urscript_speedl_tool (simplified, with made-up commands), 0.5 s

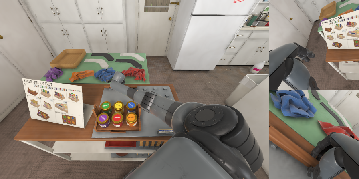R -130 656 670, 1 100 -1, -2 1 100, 16, tips 17 30 123, 25 63 124, 6 63 124, -13 40 64. L -554 247 -20, 0 100 0, 57 0 -82, 96, tips 17 13 122, 29 -106 123, 6 -107 125, -18 -107 121. Base. Head -35 46. Camera 691, 0 72 69, 100 0 0

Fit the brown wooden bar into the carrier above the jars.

right: speedl(in_tool([0.010, -0.009, -0.115, -0.11, 0.00, 0.00]), a=5)
right: rq_move(250)
right: set_thumb([0.000, 0.000, 0.000])
right: set_index([0.000, 0.000, 0.000])
right: set_middle([0.000, 0.000, 0.000])
right: set_ring([0.000, 0.001, -0.010])
left: speedl(in_tool([0.000, 0.000, 0.000, 0.00, 0.00, 0.00]), a=5)
left: rq_move(0)
left: set_thumb([0.000, 0.000, 0.000])
left: set_index([0.000, 0.000, 0.000])
left: set_middle([0.000, 0.000, 0.000])
left: set_ring([0.000, 0.000, 0.000])
set_base([0.000, 0.000, 0.000])
set_head([0.00, 0.00])
